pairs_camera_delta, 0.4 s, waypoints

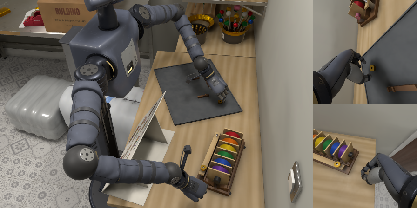R 149 317 1185, 1 30 95, 90 42 -14, 0, tips 13 38 123, 19 49 125, 7 44 68, -10 41 61, -21 40 55. L 342 -35 1631, 44 50 74, -43 -61 67, 24, tips 15 -20 124, 15 -74 126, 6 -44 74, -10 -40 66, -21 -39 59. Base. Camera 1170, -4 -72 -69

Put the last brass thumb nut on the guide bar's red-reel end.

R: position x=+0 y=+0 z=+0 thumb thumb_x=+1 thumb_y=+3 thumb_z=-1 index index_x=+0 index_y=+3 index_z=+0 middle middle_x=+0 middle_y=+0 middle_z=-1 ring ring_x=+0 ring_y=+0 ring_z=-1 little little_x=+0 little_y=+0 little_z=+0 | L: position x=-1 y=+5 z=+4 rotation rx=+0.0 ry=+0.0 rz=-0.1 grip=-1 thumb thumb_x=+0 thumb_y=+0 thumb_z=+0 index index_x=+0 index_y=+0 index_z=+0 middle middle_x=+0 middle_y=+0 middle_z=+0 ring ring_x=+0 ring_y=+0 ring_z=+0 little little_x=+0 little_y=+0 little_z=-1 | base forward=+0 left=+0 turn_left=+0.0
